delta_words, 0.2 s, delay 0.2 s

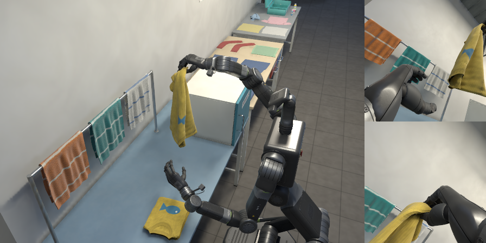R -16 708 1443, -65 71 27, -66 -70 27, 2, tips 15 37 125, 22 54 127, 2 54 128, -12 47 122, -28 49 109. L -46 1169 1237, -3 -4 100, 80 60 5, 71, tips 15 -6 125, 21 -91 126, 4 -92 125, -12 -93 121, -28 -94 107. Base. Camera 1439, -1 58 82, 100 2 0

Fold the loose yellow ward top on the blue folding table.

R left 1 down 2 near 3 cw 2 close 2t507548471i496470484m504480489r500500500l500500500 L left 5 up 2 away 19 tipaway 13 cw 1 tipright 9 open 1t500502500i500501500m500503500r500504500l501502501 B500500500
